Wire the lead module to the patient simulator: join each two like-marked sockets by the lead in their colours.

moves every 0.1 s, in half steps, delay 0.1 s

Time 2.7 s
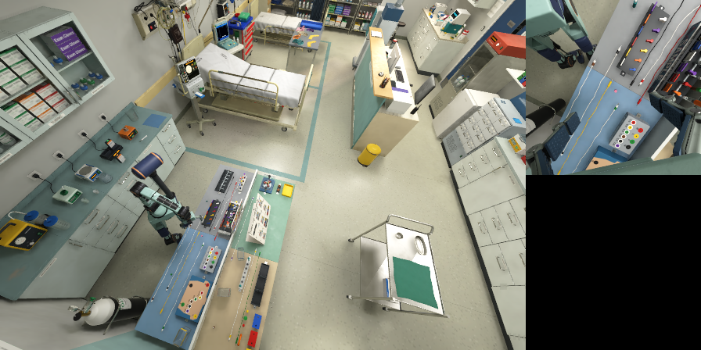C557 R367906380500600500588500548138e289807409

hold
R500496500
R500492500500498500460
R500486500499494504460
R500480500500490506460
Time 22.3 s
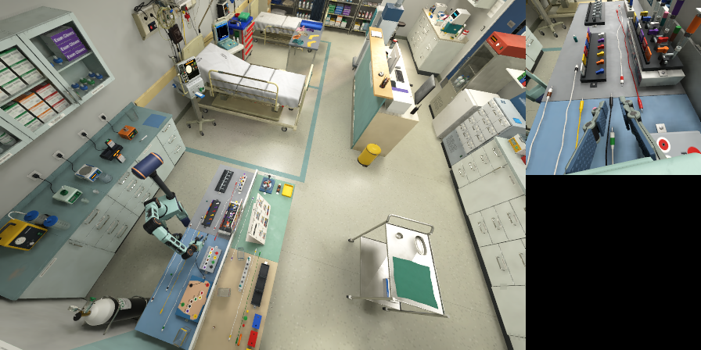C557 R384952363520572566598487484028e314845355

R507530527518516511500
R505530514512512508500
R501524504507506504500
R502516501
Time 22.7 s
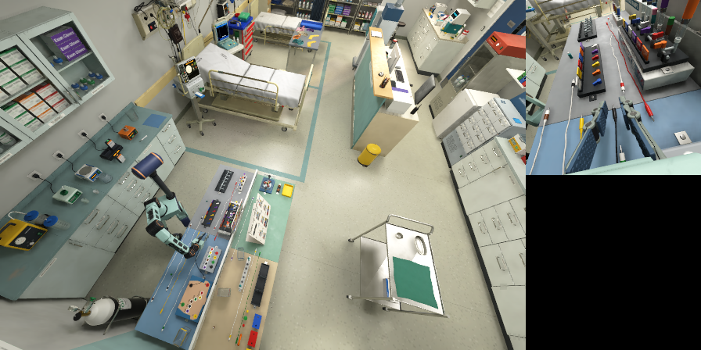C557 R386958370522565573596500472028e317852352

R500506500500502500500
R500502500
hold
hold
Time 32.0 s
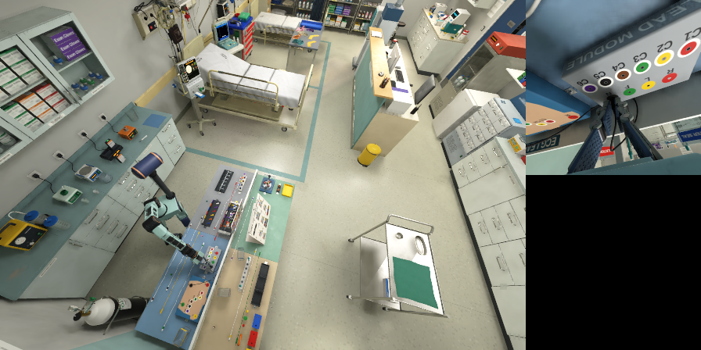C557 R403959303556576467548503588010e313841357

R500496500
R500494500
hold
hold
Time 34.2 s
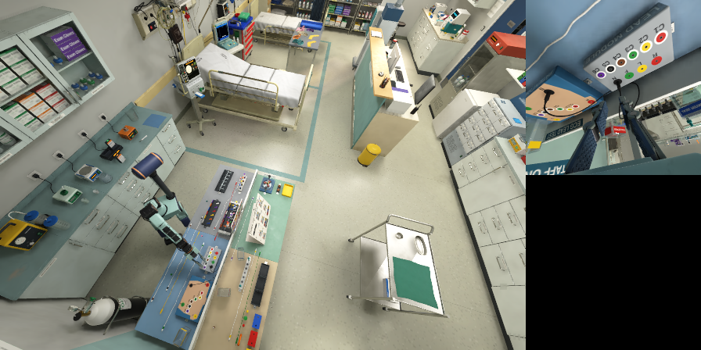C557 R392938305549577458563502577028e309824376

R425434479502534501500
R421434476500532500500
R420436476500528500500
R420436476500524500500
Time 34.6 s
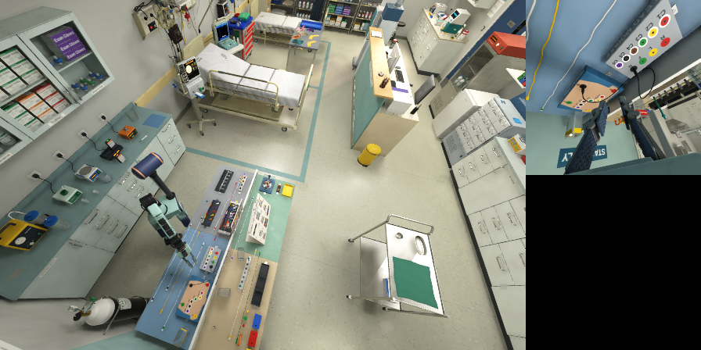C557 R376923301538577448581500559028e307816392

R420438476500516500500
R421438476499508502500
R420436476499504502500
R425436479
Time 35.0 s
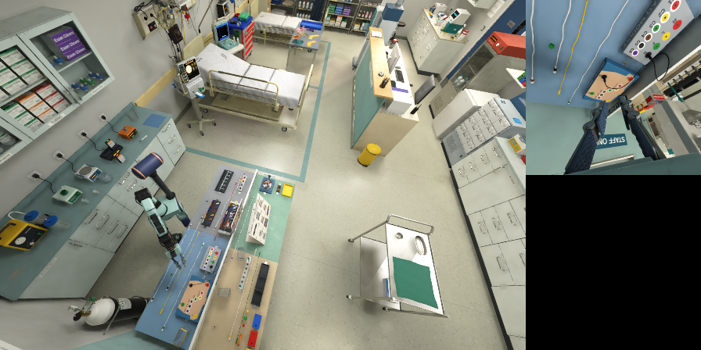C557 R356907295531576444587500549028e293809400

R436436482
R448436484
R463446490
R477458494
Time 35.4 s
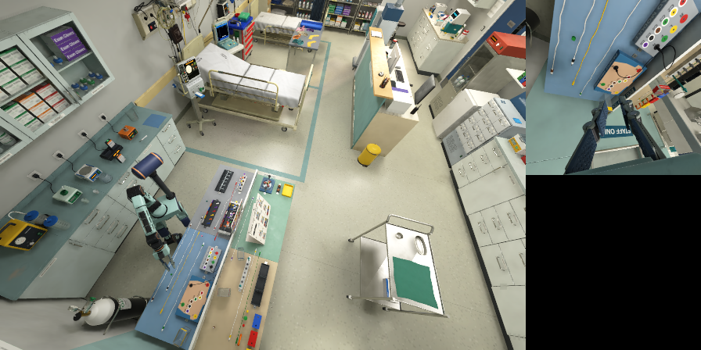C557 R343893292531576444587500548028e283806404

R489472495
R497480497500502500500
hold
R500498500
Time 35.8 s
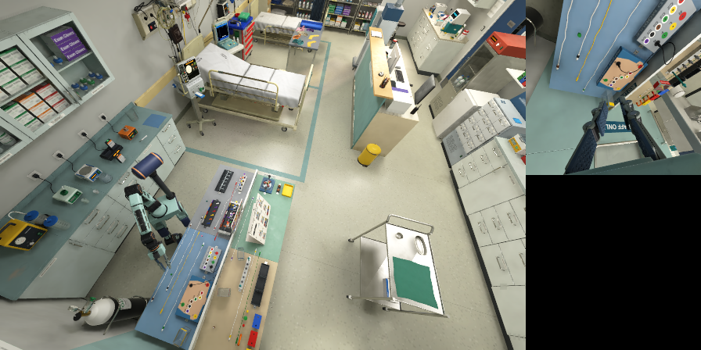C557 R341887291531577444588500548028e281806405

R501500498
hold
hold
B499501504
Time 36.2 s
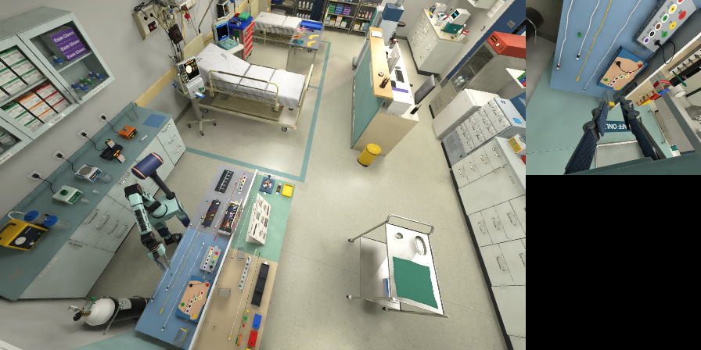C557 R341887291531577444588500548028e282806405

B497502510
B495504517
B493505524
B491507530
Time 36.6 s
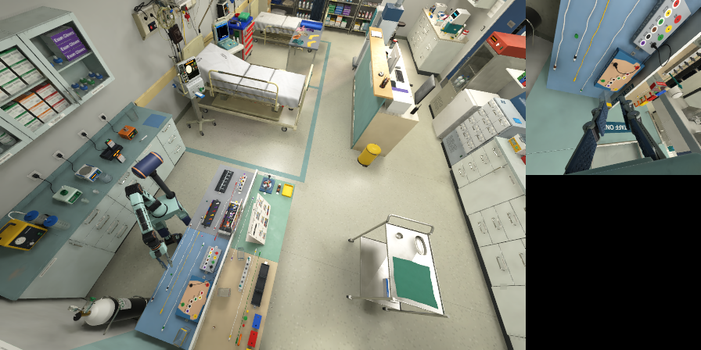C557 R344887294532577445586500550028e282806407

B489508537
B487509543
B485510549
B484512554
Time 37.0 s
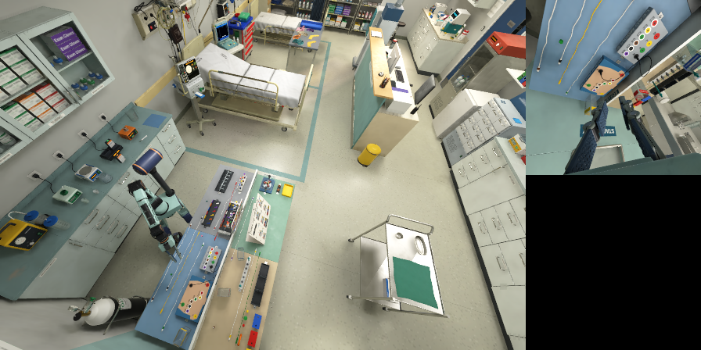C557 R361887312539577449579500561028e285806417

B482513560
B481514565
B479514569
B478515573
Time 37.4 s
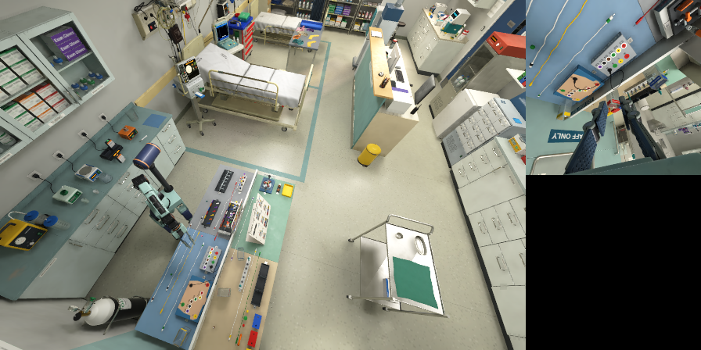C557 R379887337547577456569500573028e287806427

B477515575
B476516578
B476516580
B475517583
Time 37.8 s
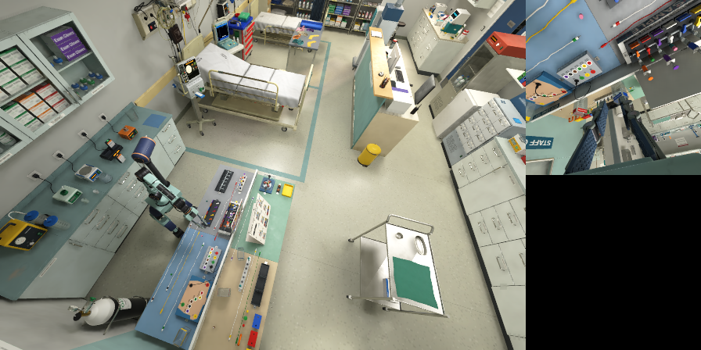C557 R396887376556577468550500586028e286806443

B475517583
B475517583
B475517583
B475517582
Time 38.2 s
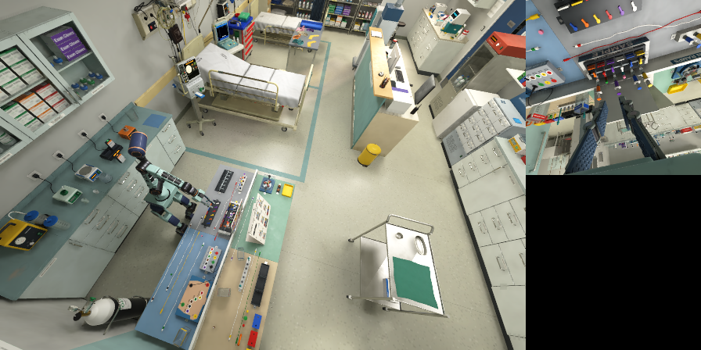C557 R405887430562577485523500597028e279806465

B475516580
B476516580
B477516577
B478515574
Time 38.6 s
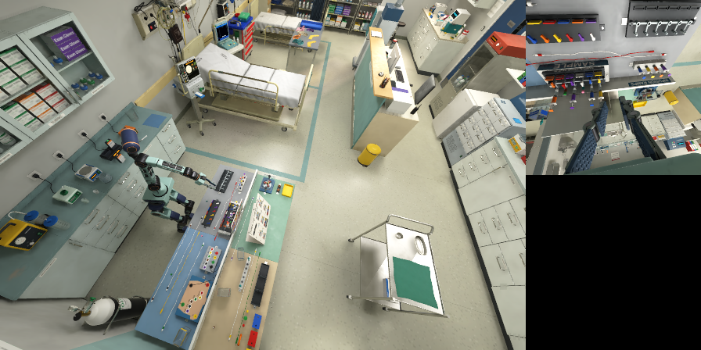C557 R400887476564577501499500600028e270806479

B479514569
B480514566
B481513562
B483512555
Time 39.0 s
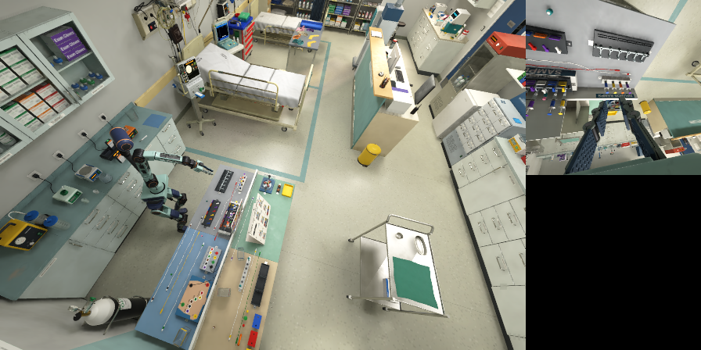C557 R386887514563577514478500598028e259806489

B485511551
B487509544
B489508538
B491507532
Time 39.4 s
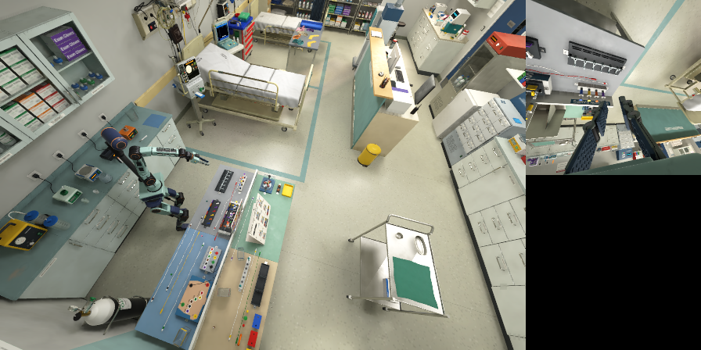C557 R374887536560577522465500594028e253806493

B493506526
B495504519
B496502512
B498501505
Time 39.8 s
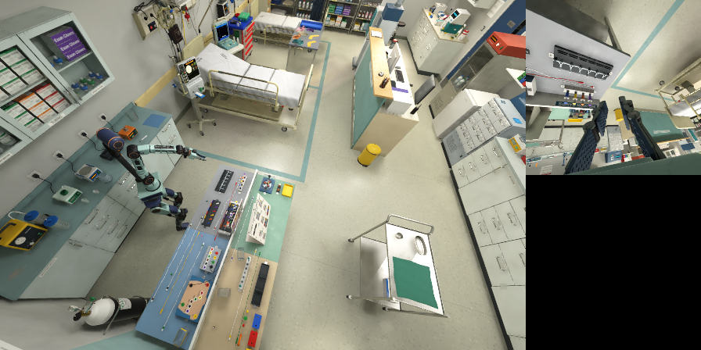C557 R364887549558577528457500590028e247806496

hold
hold
hold
B502501501
